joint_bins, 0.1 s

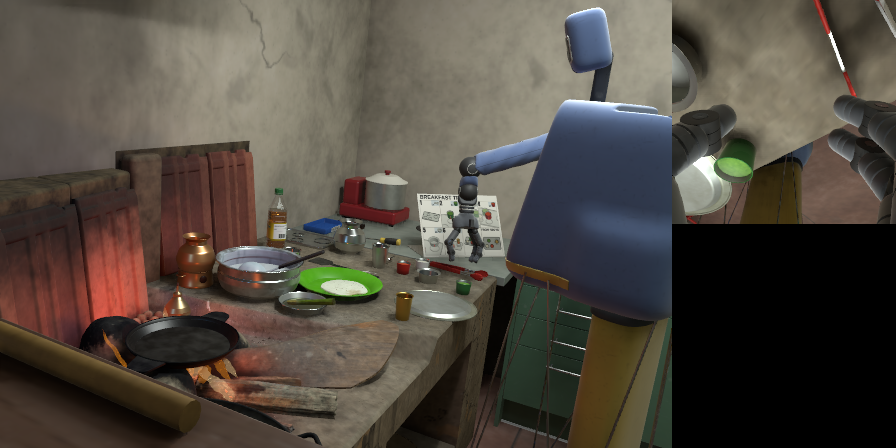R joints 97 62 -118 105 -69 9 -112, 635 -438 100, -16 15 -98, -45 -89 -7, 77, tips 0 -51 176, 15 49 178, -15 49 178. Torso joints 761. Base. Camera -563 1632 748, 66 -72 -23, -72 -69 8

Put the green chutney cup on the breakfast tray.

126 130 131 132 129 130 144 130 128 128 128 128 128 128 128 128 128 128 128 128 128
